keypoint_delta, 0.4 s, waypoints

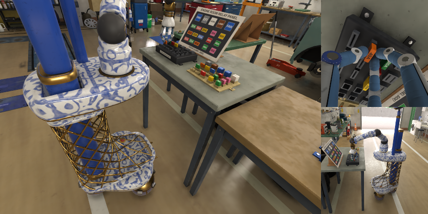R 65 327 1145, -1 100 0, 85 1 53, 12, tips 0 -21 146, 10 5 147, -9 5 147. Base. Camera 1254, 4 63 77, 100 -7 0

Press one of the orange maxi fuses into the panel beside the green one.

R502485498496501497504501502t500502500i500500500m499501500 B500500500
